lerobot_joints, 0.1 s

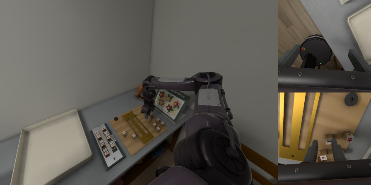R joints 109 79 -127 88 -72 4 -91, 418 -511 80, 0 0 -100, 15 -99 0, 30. L joints 153 42 -147 113 -67 36 -172, 443 265 293, 0 0 -100, 67 -75 0, 110. Torso joints 740. Base. Camera 112 -68 668, 54 -61 -58, -75 -66 0
{"right_j1.pos": 108.9, "right_j2.pos": 79.4, "right_j3.pos": -126.7, "right_j4.pos": 88.0, "right_j5.pos": -71.6, "right_j6.pos": 4.1, "right_j7.pos": -90.5, "right_grip.pos": 27, "left_j1.pos": 153.1, "left_j2.pos": 41.7, "left_j3.pos": -146.6, "left_j4.pos": 113.3, "left_j5.pos": -67.3, "left_j6.pos": 36.2, "left_j7.pos": -172.0, "left_grip.pos": 100, "t1.pos": 740.2, "forward.pos": 0.0, "left.pos": 0.0, "turn_left.pos": 0.0}

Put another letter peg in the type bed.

{"right_j1.pos": 106.3, "right_j2.pos": 80.6, "right_j3.pos": -125.0, "right_j4.pos": 87.1, "right_j5.pos": -71.2, "right_j6.pos": 3.2, "right_j7.pos": -93.1, "right_grip.pos": 27, "left_j1.pos": 153.1, "left_j2.pos": 41.7, "left_j3.pos": -146.7, "left_j4.pos": 113.2, "left_j5.pos": -67.3, "left_j6.pos": 36.3, "left_j7.pos": -172.1, "left_grip.pos": 100, "t1.pos": 739.6, "forward.pos": -0.2, "left.pos": 0.0, "turn_left.pos": 0.0}
